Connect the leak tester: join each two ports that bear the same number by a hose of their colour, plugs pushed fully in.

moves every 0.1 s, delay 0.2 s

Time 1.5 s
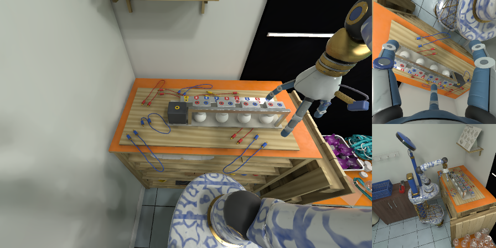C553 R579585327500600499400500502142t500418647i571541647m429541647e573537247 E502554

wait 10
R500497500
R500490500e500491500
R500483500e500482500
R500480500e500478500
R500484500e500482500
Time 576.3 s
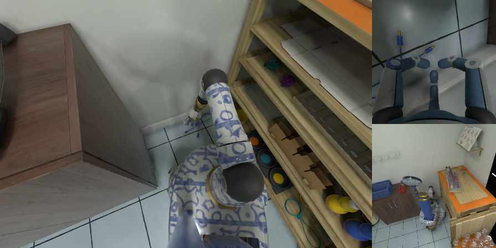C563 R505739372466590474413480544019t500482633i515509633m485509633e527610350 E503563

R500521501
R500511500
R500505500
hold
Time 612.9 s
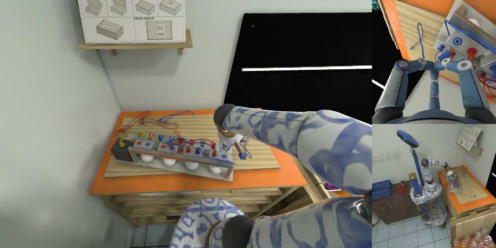C545 R548627350532588535406524526000t500494634i505504633m493505635e554532262 E497546

hold
hold
hold
R500500500
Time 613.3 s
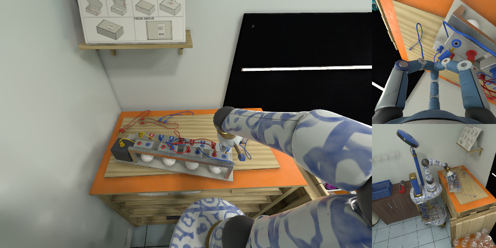C545 R548627351532588534406523526000t500494634i505504633m493505635e553532262 E497546

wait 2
R500504499
R500509499
R500510499
R499509500
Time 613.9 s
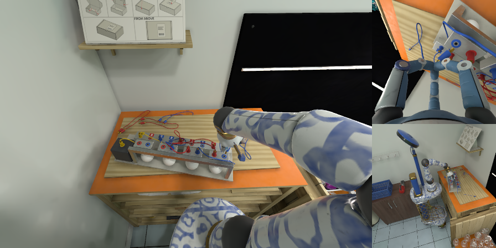C545 R548629350532588534406523526000t500494634i505504633m493505635e552532263 E497546

R500508500
R500505502
R500503502
R499503502
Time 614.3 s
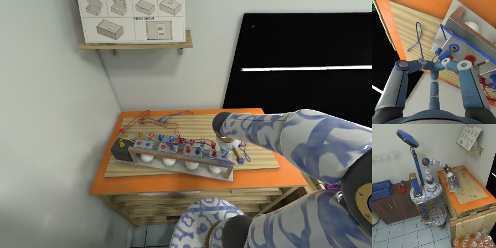C545 R548633350532588534406523526000t500494634i505504633m493505635e549532265 E497546

R498503499
R497502496499499501500
R497499495
R497498495498500501500
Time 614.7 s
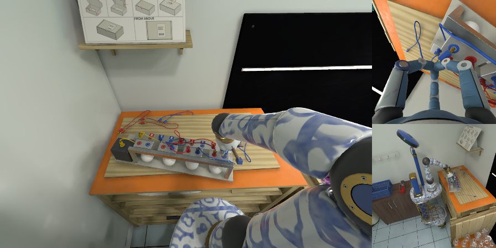C545 R548634350531589534406523526000t500494634i505504633m493505635e549532265 E497546

R495498495498500502500
R494497493498500502500
R495497491497500502500
R494498492497500502500
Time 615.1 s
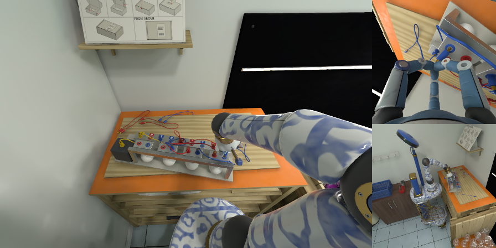C545 R546633348529590532406521525000t500493634i505504633m493505634e552532263 E497546

R493500492497500503500
R494501492497500503500
R497501495
R499501498
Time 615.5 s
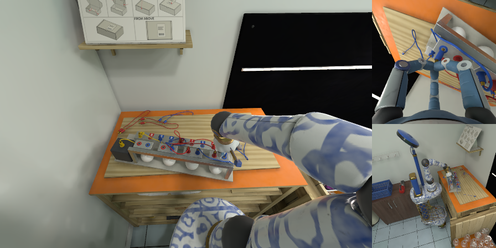C545 R543632345526592529405519524000t500494634i504503633m493505634e554533262 E497546

hold
hold
hold
hold
